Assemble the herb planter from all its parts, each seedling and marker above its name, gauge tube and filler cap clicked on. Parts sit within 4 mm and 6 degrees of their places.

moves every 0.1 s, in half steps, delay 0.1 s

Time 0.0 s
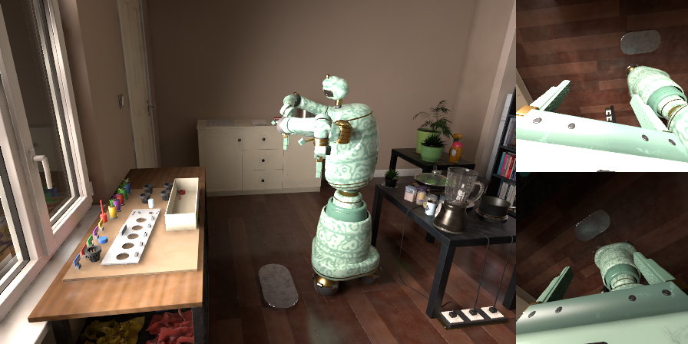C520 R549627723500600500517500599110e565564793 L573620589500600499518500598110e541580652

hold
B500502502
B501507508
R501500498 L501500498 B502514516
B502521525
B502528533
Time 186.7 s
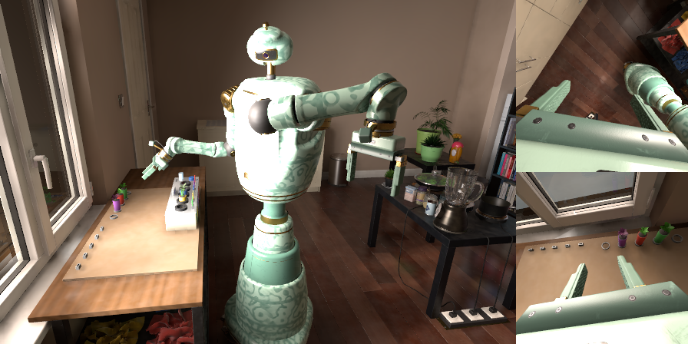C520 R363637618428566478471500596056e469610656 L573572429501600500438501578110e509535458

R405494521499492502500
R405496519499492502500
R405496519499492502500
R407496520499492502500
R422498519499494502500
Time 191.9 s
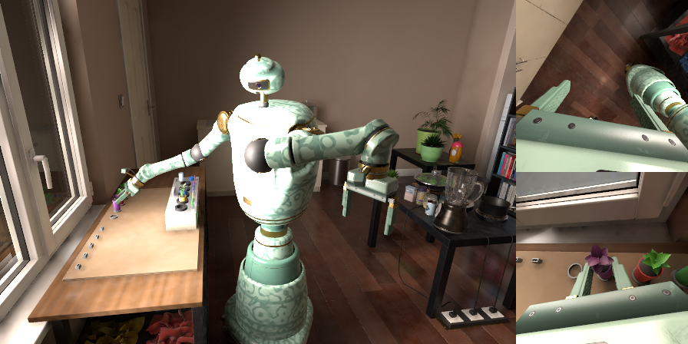C520 R323676626430564469460500592034e429617655 L573597429501600500438501578110e507560453

R502500501500500500497
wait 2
R500500500
R500496500
R500480500
R504460501
R529448508
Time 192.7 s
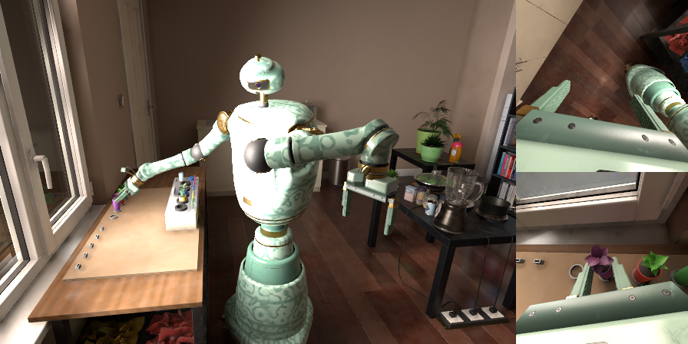C520 R324674626430564469460500592033e430617656 L573597429501600500438501578110e507560453

R559444511e553474564
R578446513e569478565
R585450516e577482559
R589454517e584486551
R590454519e587488542
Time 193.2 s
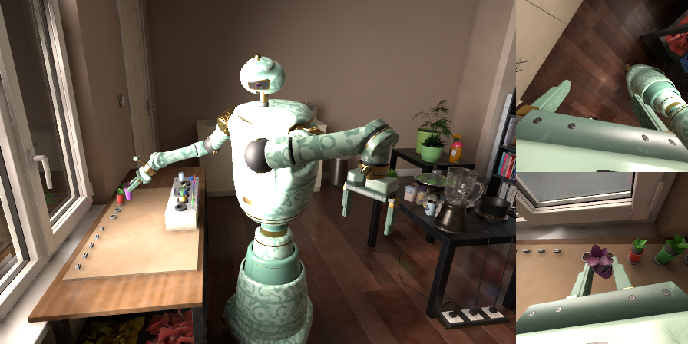C520 R342659630429564470460500592033e444611672 L573597429501600500438501578110e507560453

R594456523e592490533
R596460521
R594464521
R594466521
R596468521
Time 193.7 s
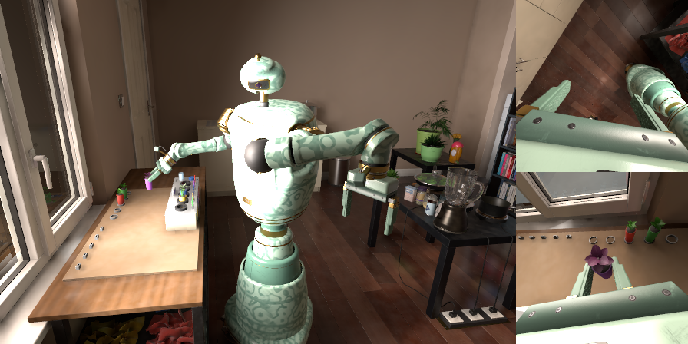C520 R367648636429564470461500592033e469607681 L573597429501600500438501578110e507560453

R597470524e611492490
R597474524e618512467
R600480523e623522448
R600492523e621522433
R596506521e611524419
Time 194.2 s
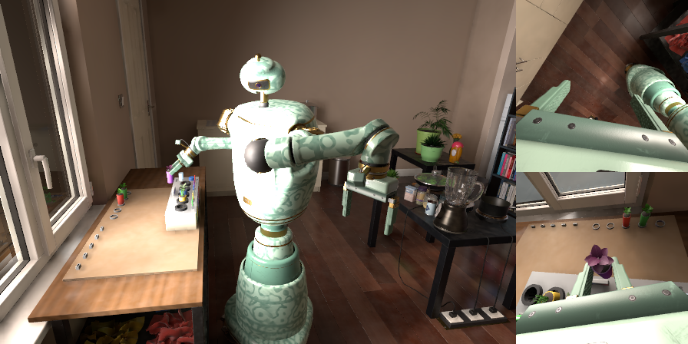C520 R394641642429564470461500592033e500606676 L573597429501600500438501578110e507560453

R571524515e577532420
R541538509e540536435
R518530504e514524463
hold
R502502501501502498500
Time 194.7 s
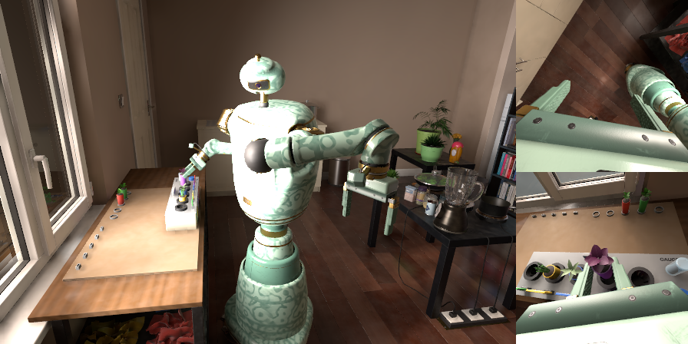C520 R407647645429564470460500592033e518613659 L573597429501600500438501578110e507560453

hold
hold
R499524502499500496500
R501546503499500491500
R501554503
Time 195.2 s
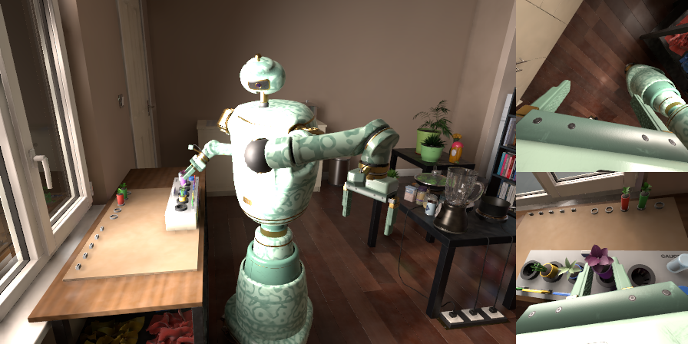C520 R407651645431566470461501592033e518614659 L573597429501600500438501578110e507560453

R499552502
R500540500e496520482
R503528499500500500529e497516482
R502514501
hold
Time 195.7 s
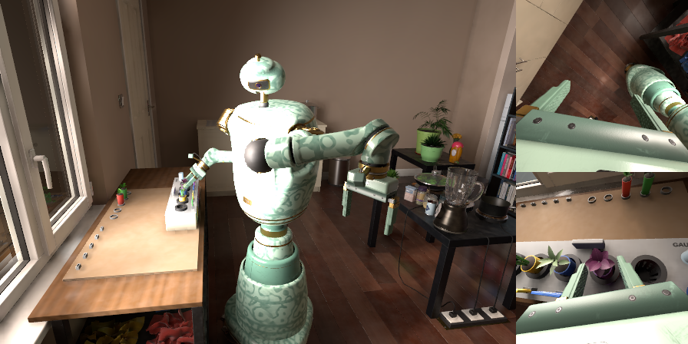C520 R407662645432567470461502592062e516619655 L573597429501600500438501578110e507560453

hold
hold
hold
hold
hold
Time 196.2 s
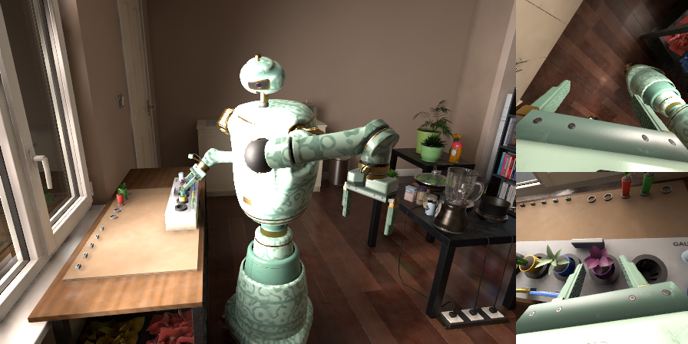C520 R407662645432567470461502592062e516619655 L573597429501600500438501578110e507560453

R499498502
hold
hold
hold
R500476500
R500450500
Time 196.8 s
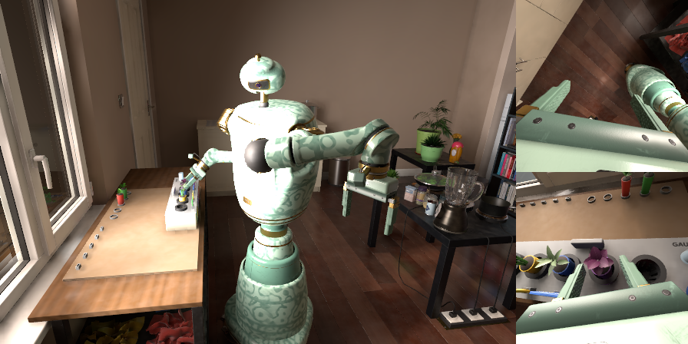C520 R407662645432567470461502592062e516619655 L573597429501600500438501578110e507560453

R500430500
R496424501e494468536
R469438498501502498500e464482545
R439458499502504494500e430500553
R418480500503506492500
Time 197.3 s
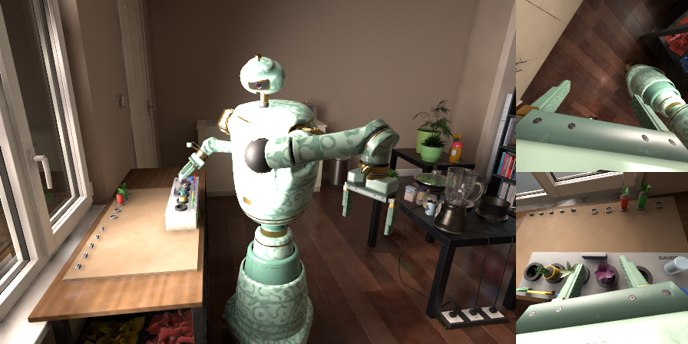C520 R405645645432568471462502592062e514612664 L573597429501600500438501578110e507560453

R407498501503508491497
R403506500505508491500
R405510500504508493496
R405516502504508493500
R405518502503508491495e389504505
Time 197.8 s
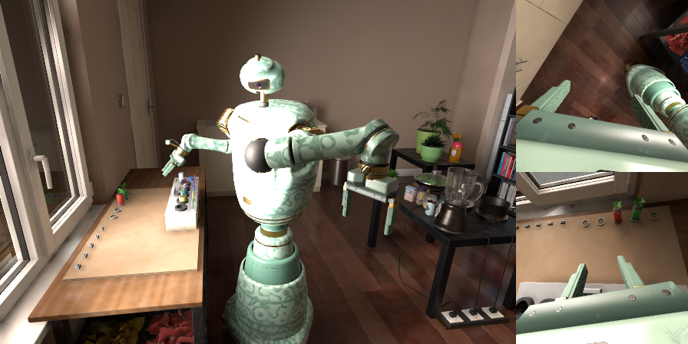C520 R380644645437574477468502595055e484614675 L573597429501600500438501578110e507560453

R405520500503508491500
R403522500503510491500
R405524500505510491500
R407526501503508491500
R410526500503508491500
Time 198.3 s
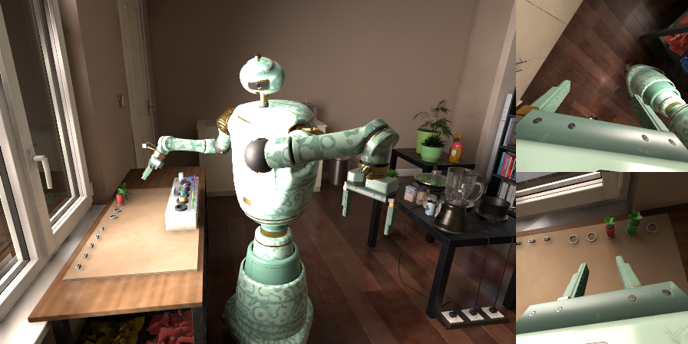C520 R353650645442580485476501597050e454612675 L573597429501600500438501578110e507560453

R410528500503508491497e403478464
R409530501503508491500e405484450
R413530503503508492500e409490436
R427528503502506494500
R449526500502504494500
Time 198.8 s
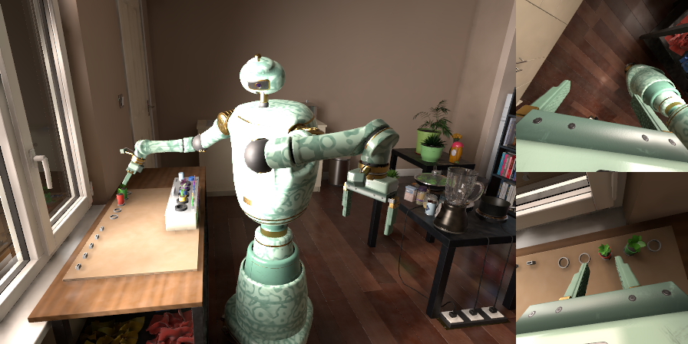C520 R328658645449585491483500599047e427607663 L573597429501600500438501578110e507560453

R476518496
R493508496500500500500
hold
hold
R501500498
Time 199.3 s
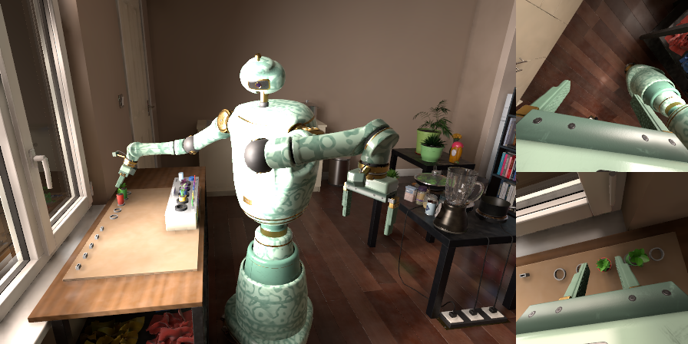C520 R321661645451587493485500599047e420607655 L573597429501600500438501578110e507560453

hold
hold
R501500498
hold
hold
hold
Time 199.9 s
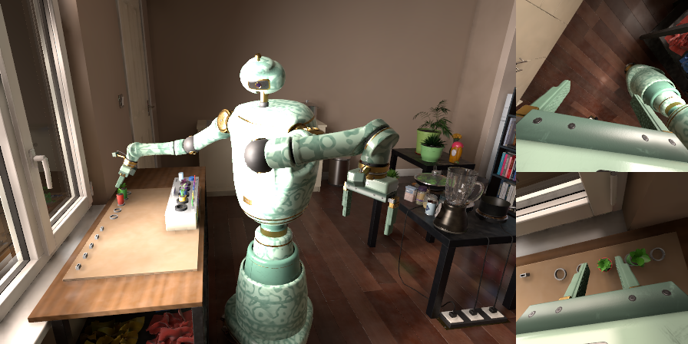C520 R321661644451587493485500599047e420607655 L573597429501600500438501578110e507560453

R502522501
R502546501500502500497
R500556500
R500554500500500500497
R499544502
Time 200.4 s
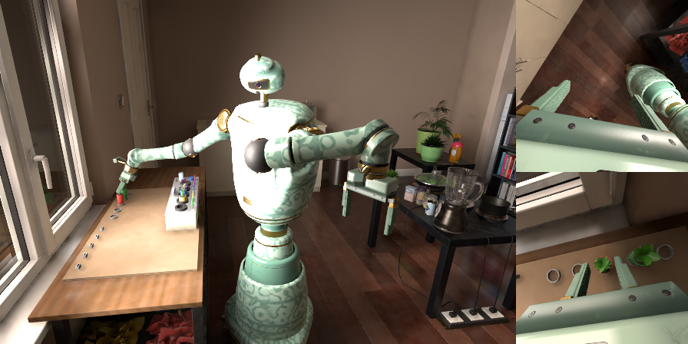C520 R321671644451587493486500599042e420610651 L573597429501600500438501578110e507560453

R500532500
R502516501
hold
hold
R500500500500500500497
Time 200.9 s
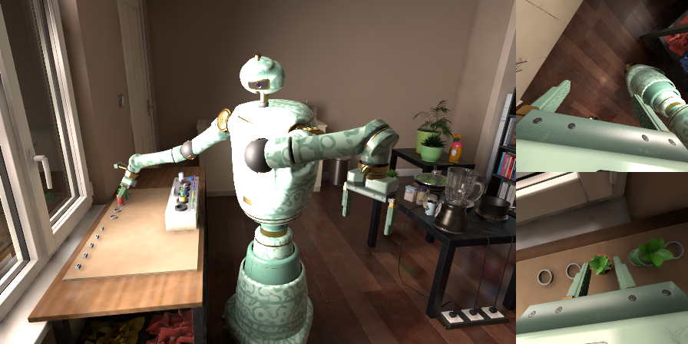C520 R321677644451587493486500599042e419612647 L573597429501600500438501578110e507560453

R500500500
R500500500500500500497
R499498502500500500497
R500498500500500500497
R502498501500500500497
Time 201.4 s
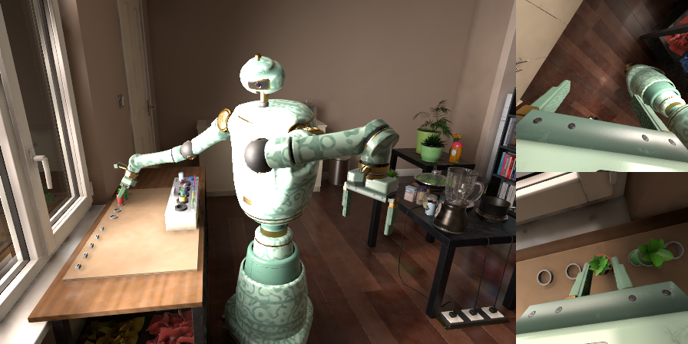C520 R321677644451587493486500599035e418612647 L573597429501600500438501578110e507560453

hold
R500498500500500500497
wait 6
R501498503
hold
hold
